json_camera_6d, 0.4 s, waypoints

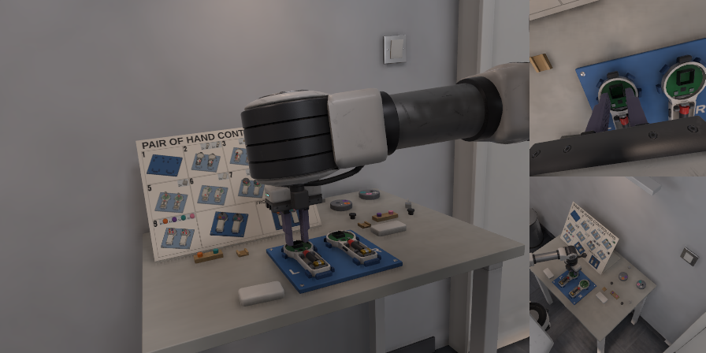R 69 132 783, 10 97 22, 94 -16 29, 25. Base. Camera 361, -9 -97 -23
{"arm": {"position": [0.069, 0.132, 0.783], "rotation": [-0.316, -0.182, 0.931, 0.944, -0.164, 0.288], "gripper": 0.025}, "base": [0.000, 0.000, 0.000]}

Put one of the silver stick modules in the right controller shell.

{"arm": {"position": [0.123, 0.091, 0.816], "rotation": [-0.256, -0.192, 0.948, 0.962, -0.151, 0.229], "gripper": 0.016}, "base": [0.000, 0.000, 0.000]}
